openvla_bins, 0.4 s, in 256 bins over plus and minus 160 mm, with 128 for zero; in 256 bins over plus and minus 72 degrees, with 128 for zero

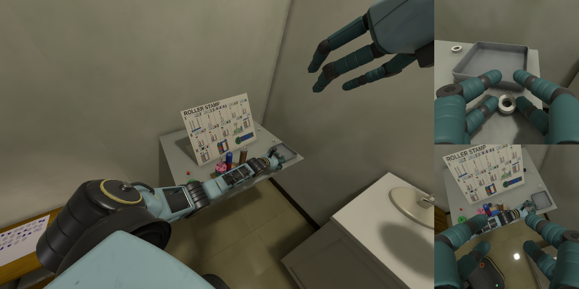R 199 -119 247, -11 14 98, 99 -10 12, 42, tips 19 -29 131, 19 29 131, -19 29 131, -19 -28 131. L 327 74 778, 75 -12 65, 61 52 -59, 12, tips 19 15 131, 19 -13 130, -19 -17 131, -19 19 131. Base. Head 40 41. Camera 606, 0 -75 -66

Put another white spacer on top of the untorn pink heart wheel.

128 128 128 128 128 128 95 128 128 128 128 128 128 128 128 128 128 128 128 128 121 121 128 128 128 39 128 128 128 128 128 128 128 128 128 128 127 128 128 128 128 128 128
